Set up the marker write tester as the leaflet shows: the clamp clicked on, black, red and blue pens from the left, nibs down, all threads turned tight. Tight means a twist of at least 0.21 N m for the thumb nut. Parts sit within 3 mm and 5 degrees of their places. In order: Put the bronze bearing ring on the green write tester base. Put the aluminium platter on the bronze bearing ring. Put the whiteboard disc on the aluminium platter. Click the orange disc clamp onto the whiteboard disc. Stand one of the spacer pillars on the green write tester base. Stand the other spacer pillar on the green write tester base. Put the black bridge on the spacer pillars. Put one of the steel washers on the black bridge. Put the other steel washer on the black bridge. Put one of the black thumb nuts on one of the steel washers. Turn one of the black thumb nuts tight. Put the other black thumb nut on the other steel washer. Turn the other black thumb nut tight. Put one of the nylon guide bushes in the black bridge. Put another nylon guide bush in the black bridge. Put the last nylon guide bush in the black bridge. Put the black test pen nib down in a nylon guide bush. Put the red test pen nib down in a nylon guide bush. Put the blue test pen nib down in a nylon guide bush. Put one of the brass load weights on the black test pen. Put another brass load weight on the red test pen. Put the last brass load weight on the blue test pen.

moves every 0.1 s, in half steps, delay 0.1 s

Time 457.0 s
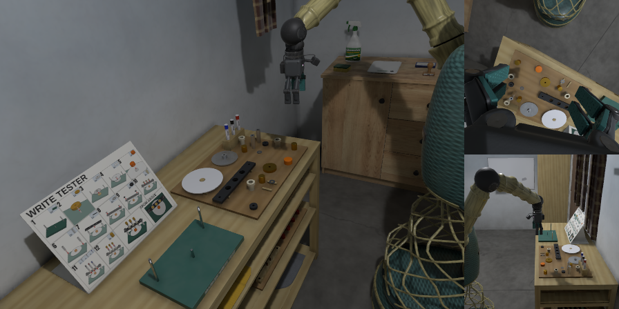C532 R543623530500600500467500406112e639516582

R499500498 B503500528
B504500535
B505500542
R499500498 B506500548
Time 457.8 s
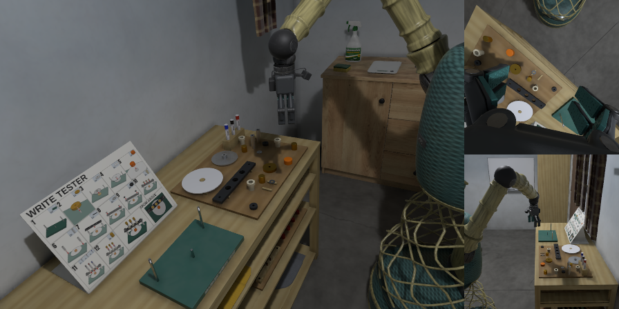C532 R529623488500600500494500400112e607516564

B510501572
R499500498 B510501575
B510501579
B510501581
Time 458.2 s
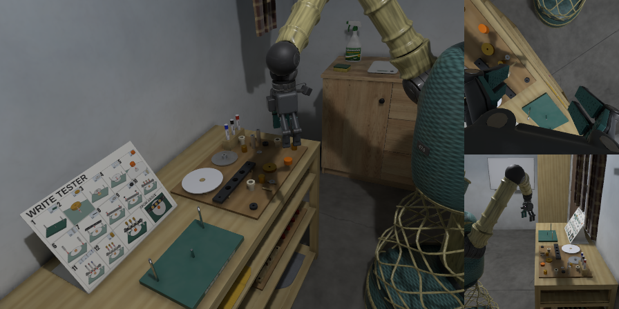C532 R525623457500600500514500401112e591516549

B510501582
R502500499 B511501584
B511501585
B511501584
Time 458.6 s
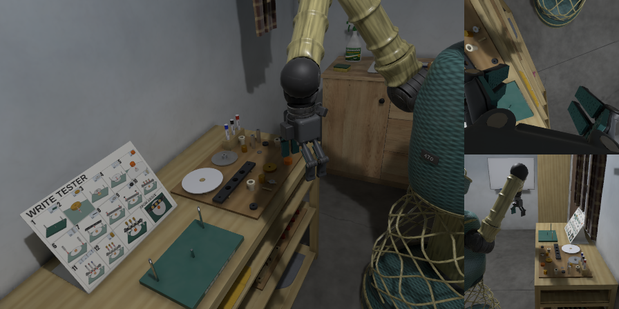C532 R531623417500600500538500407112e571516523

B511501584
B510501582
B510501581
B510501577
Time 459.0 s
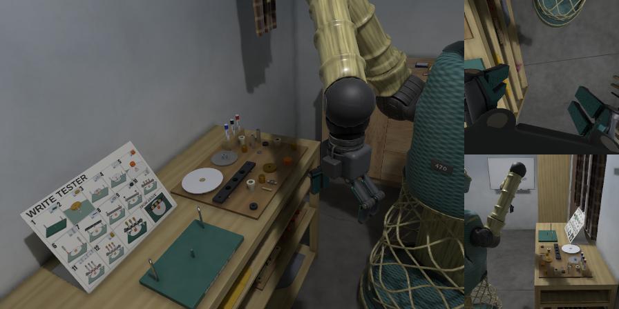C532 R549623375500600500562500422112e557516484

B510501575
B509501571
B508501567
B508501562
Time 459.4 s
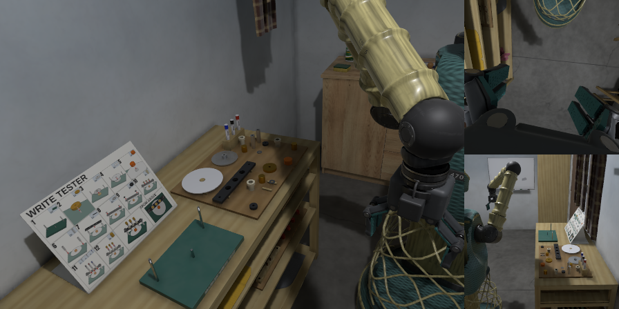C532 R567623350500600501576500435112e554516462

R499498502 B507501557
B506501551
B506501545
B505501539
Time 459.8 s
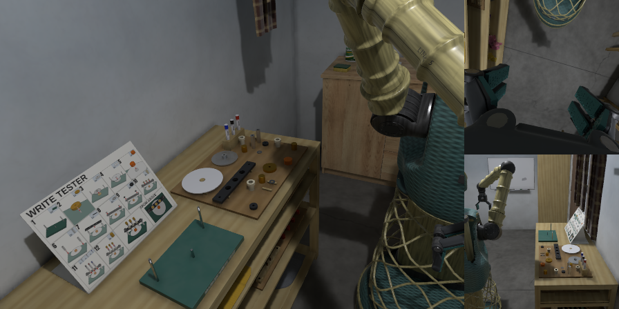C532 R587623333500600500586500449112e556516439

B504500533
R499500502 B504500526
B503500520
B501500513
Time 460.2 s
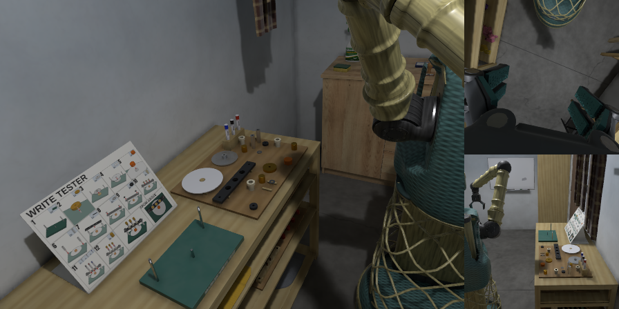C532 R600623323500600500591500458112e558516424

R498500501
B504500502
B512500500
B522500499
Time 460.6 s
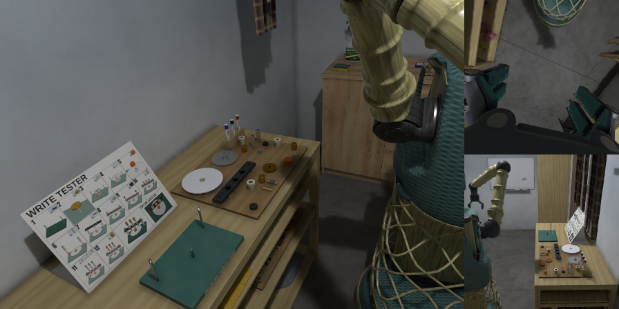C532 R600623321500600500591500459112e558516421

B531500498
B539500497
B547500497
B554500498
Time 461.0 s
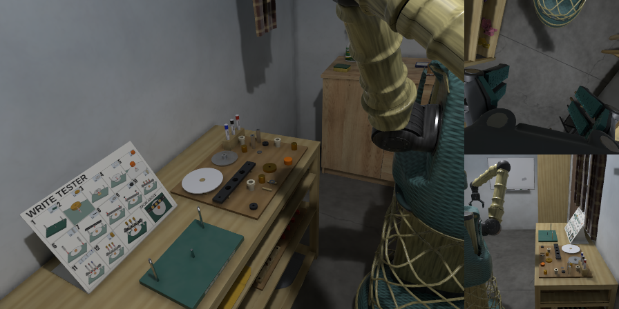C532 R593623306500600500591500459112e551516406

B560500499
B565500499
B567500499
B569500500
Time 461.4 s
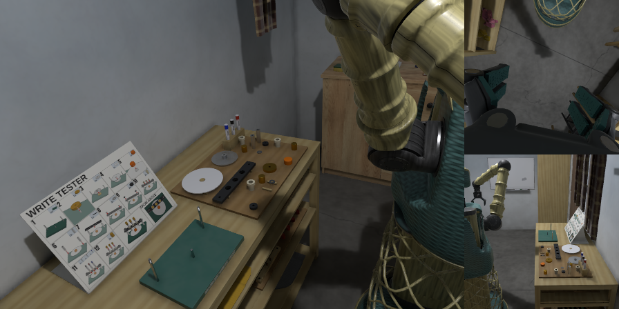C532 R583623284500600500591500459112e543516388

B570500500
B569500500
B566500500
B562500500
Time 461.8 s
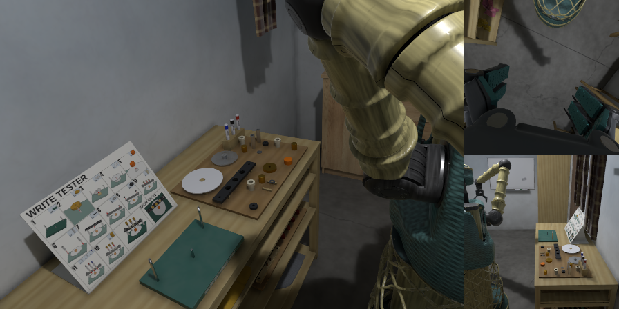C532 R569623254500600500591500459112e527516354

B557500500
B551500500
B544500500
R501498502 B535500500
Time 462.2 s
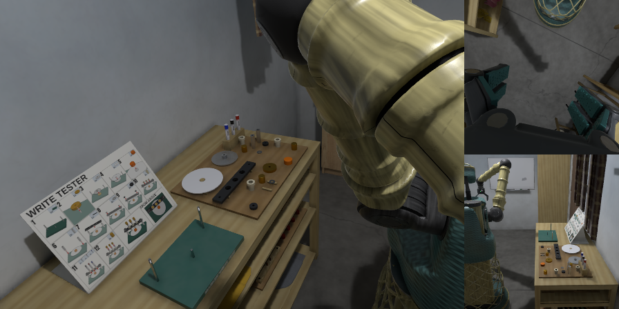C532 R561623235500600500591500459112e520516338

B526500500
B517500500
B508500500
B502500498
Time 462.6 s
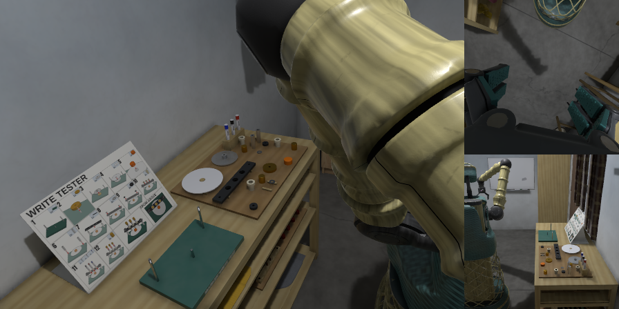C532 R556623226500600501591500458112e514516327

B501500494
B501500487
B502500480
B502500473
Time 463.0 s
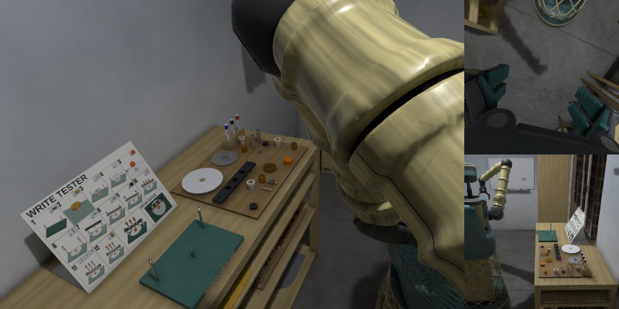C532 R552623228500600500590500456112e513516329

R499498502 B503500467
B504500461
B505500455
B506500449
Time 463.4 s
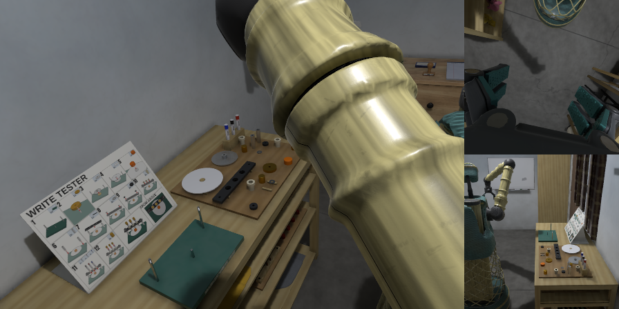C532 R534623236500600500583500445112e508516342

R499500502 B506500443
B507500438
B508500435
B508500431
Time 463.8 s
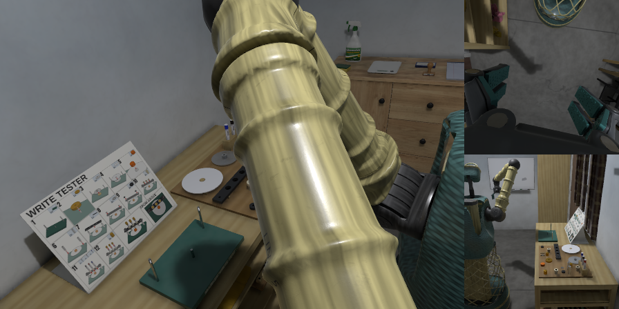C532 R510623253500600500572500431112e504516362

R500500500 B508500427
R499498502 B509499424
B509499420
B509499419
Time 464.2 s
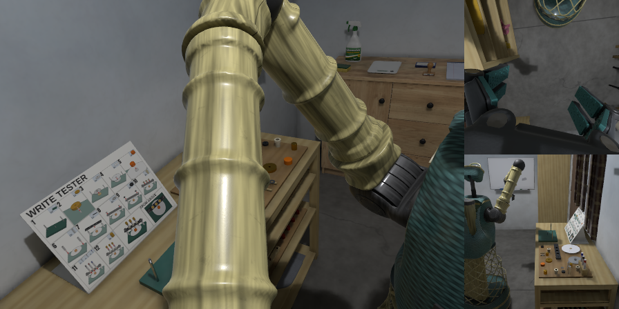C532 R484623279500600500554500416112e503516386

B509499417
B510499415
B510499415
R500500500 B510499415
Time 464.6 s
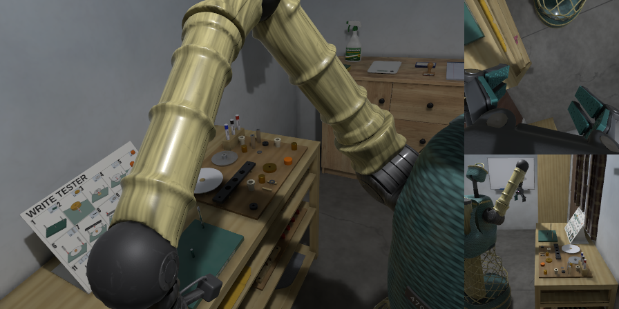C532 R464623314500600500532500405112e509516413

B510499415
B510499414
B509499416
B509499418
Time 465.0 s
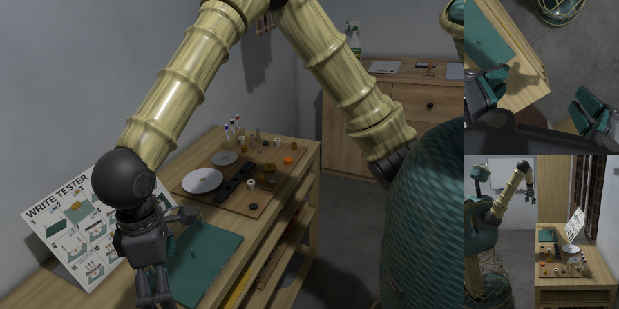C532 R454623348500600500509500400112e518516432

B509499421
B509499423
B509499425
B508499429
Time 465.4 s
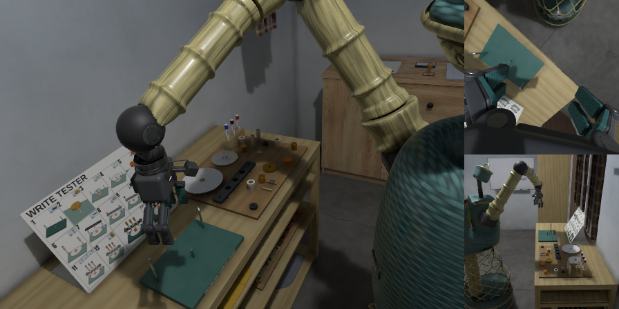C532 R452623390500600500483500401112e538516456

B507499433
B507499437
B507499442
R499500498 B506500448
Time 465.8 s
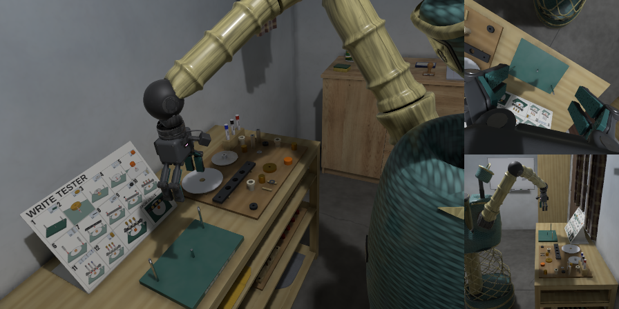C532 R457623417500600500466500406112e551516466

B505500453
B504500458
B504500464
B504500469
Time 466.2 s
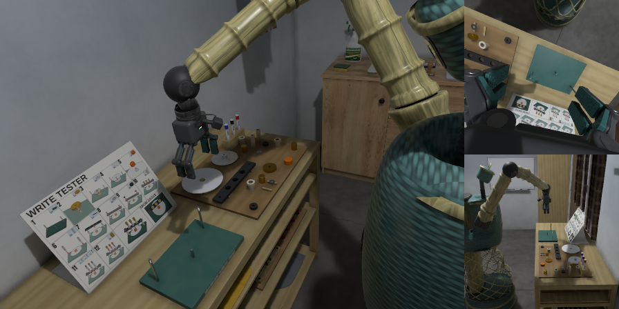C532 R464623437500600500454500411112e565516474

R499500498 B503500475
B502500482
R499500496 B501500489
R499500498
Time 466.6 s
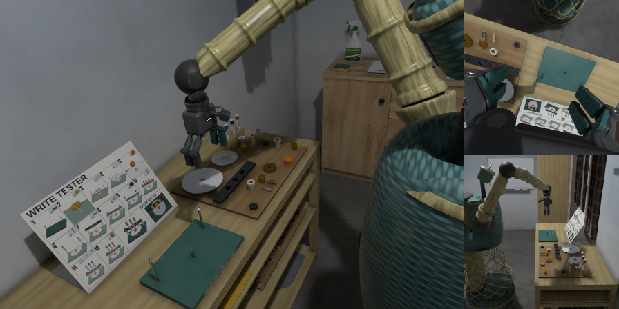C532 R468623447500600500448500415112e573516477

hold
hold
R503494503500500500460
R508488510
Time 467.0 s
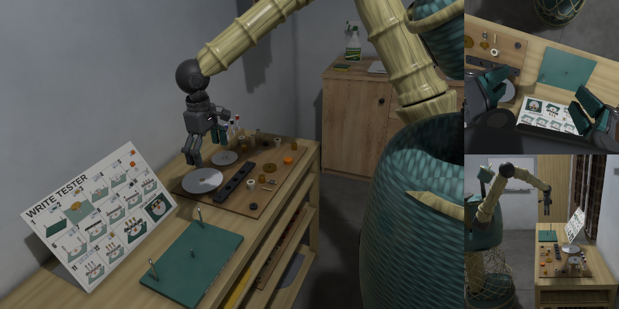C532 R468623448500600500447500415112e573516477

R516490527
R526496544
R537510563e541508540
R544524576e545514549
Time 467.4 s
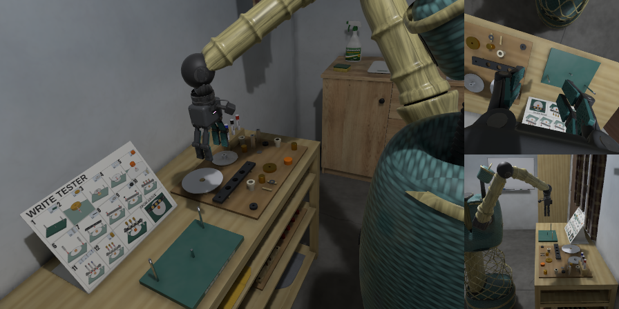C532 R474622457500600500448500415072e580516482

R547536583e545518549
R548544585e543520549
R548548585e543522549
R550552584e542524546
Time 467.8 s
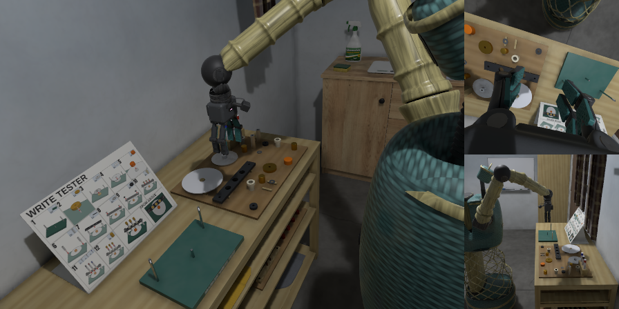C532 R482630473500600499448499415072e588519491

R550554584e540526546
R547556581e536528545
R546558578e533528542
R546560578e531530539
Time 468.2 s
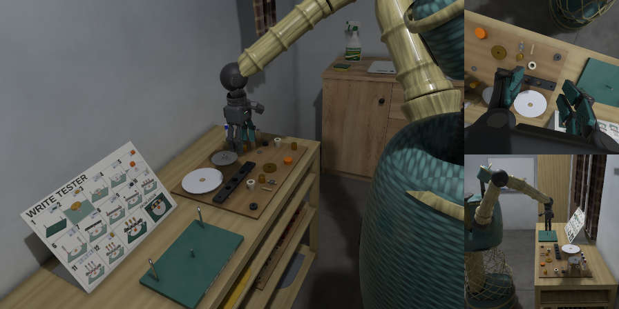C532 R494644493500600499448499415072e598527504

R546562578e531532539
R544562576502498501500e529534539
R542564575e525534538
R543566573e522534535
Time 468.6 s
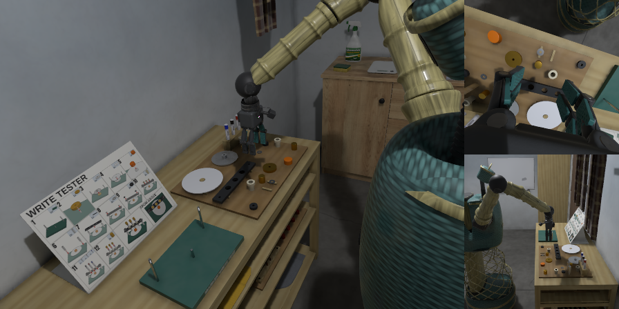C532 R503656507500600499449499414072e604533511

R541568571e518536534
R539568566e514538533
R531566554e507534529
R522560541e498530522
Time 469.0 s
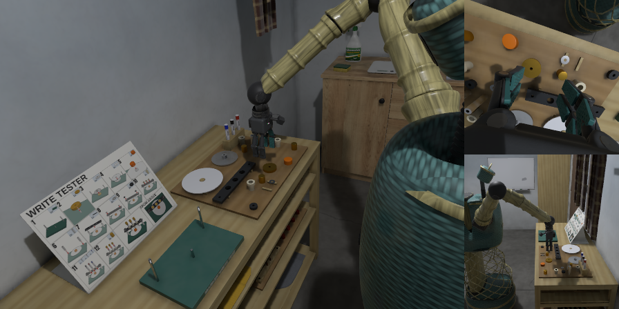C532 R512673524500600499449499414072e609543521

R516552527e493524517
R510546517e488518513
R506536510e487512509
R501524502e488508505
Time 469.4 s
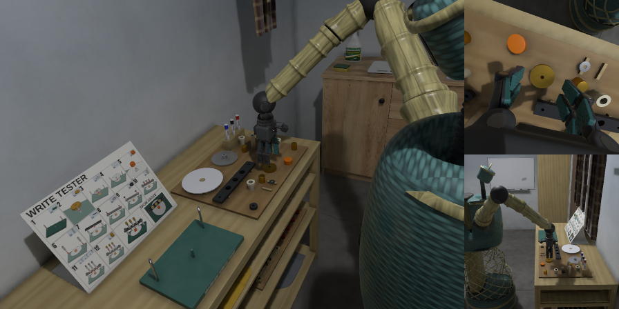C532 R515682528500600499449499414072e607547523

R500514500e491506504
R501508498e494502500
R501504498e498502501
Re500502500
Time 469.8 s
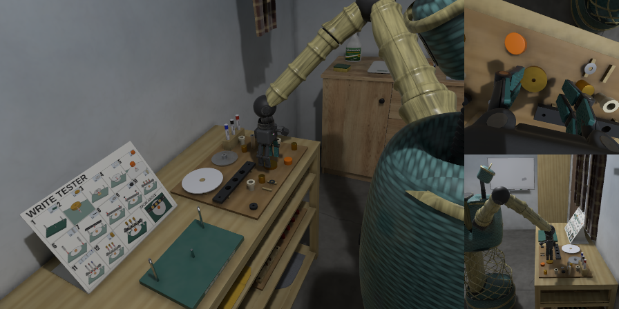C532 R515686528500600500449500414072e605549524

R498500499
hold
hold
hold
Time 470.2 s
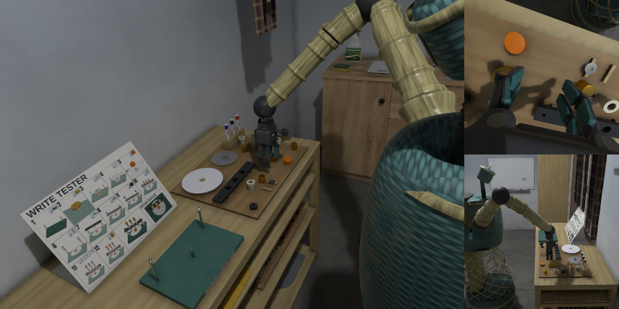C532 R515686528500600500449500414072e605549524

R503494503
R504488509
R506488524
R510492542
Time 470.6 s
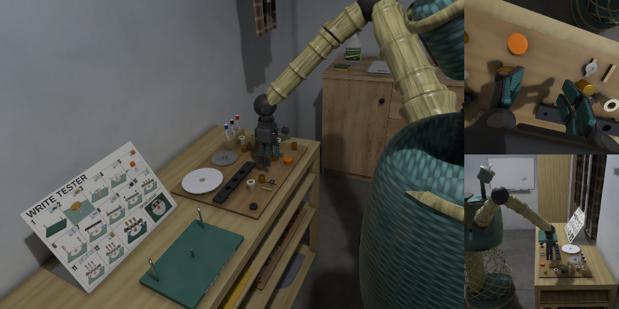C532 R515684531500600500449500414072e607549525

R513496553e525518515
R514500555e525522517
R513504551e517518513
R512506542e512514509
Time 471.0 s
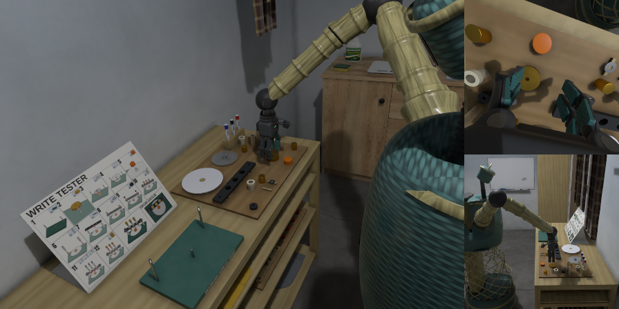C532 R518684541500600499449499414072e612552527

R507504529502500499500e506512508
R505504520e503508505
R503504513
R501504504
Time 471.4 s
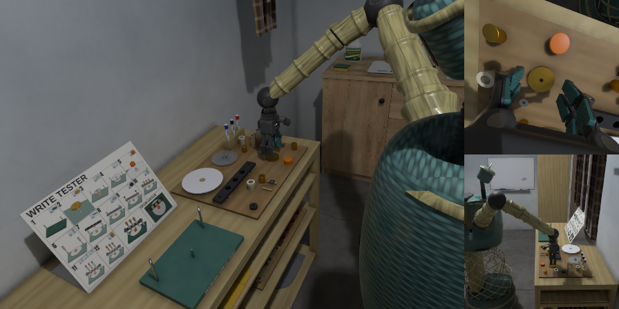C532 R520685548500600500449500414072e614555529

hold
hold
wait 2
R499506498
R499512496
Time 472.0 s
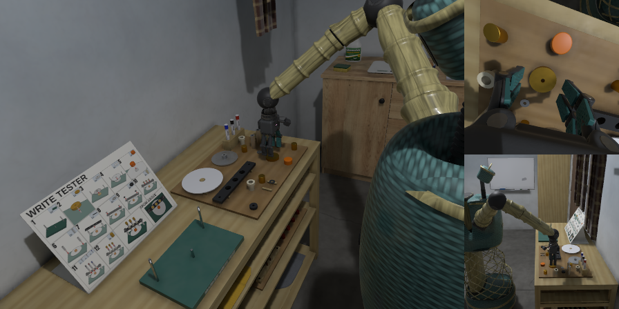C532 R520686548500600500449500414072e613555529

R499522496
R501530498
R501528498
R501520498
